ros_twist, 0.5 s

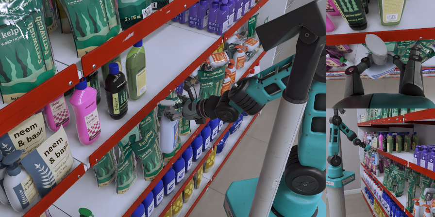R 299 351 431, 61 63 -48, 71 -70 -1, 24, tips 0 -21 121, 19 70 120, 0 17 122, -19 68 121. Camera -569 558 1188, 75 -16 -64, -20 -98 0

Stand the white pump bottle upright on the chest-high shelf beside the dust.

twist: {linear: {x: 0.117, y: -0.118, z: 0.168}, angular: {x: 0.00, y: -0.05, z: -0.21}}
gripper: {position: 0.009}
thumb: {thumb_x: 0.000, thumb_y: 0.000, thumb_z: 0.000}
index: {index_x: 0.000, index_y: 0.000, index_z: 0.000}
middle: {middle_x: 0.000, middle_y: 0.000, middle_z: 0.000}
ring: {ring_x: 0.000, ring_y: 0.000, ring_z: 0.000}
